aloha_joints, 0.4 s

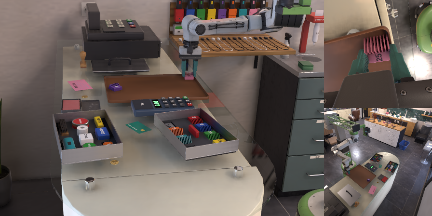R joints 112 74 -101 117 71 -88 102, 570 -402 1028, 0 0 -100, -100 9 0, 39. Torso joints 586. Base. Camera 1082 1466 1660, -19 -90 -38, -98 19 3
[1.955, 1.291, -1.763, 2.044, 1.233, -1.531, 1.788, 0.42, 0.586, 0.000, 0.000, 0.000]

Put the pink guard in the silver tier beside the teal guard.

[1.949, 1.337, -1.727, 2.082, 1.289, -1.550, 1.788, 0.38, 0.586, 0.000, 0.000, 0.000]
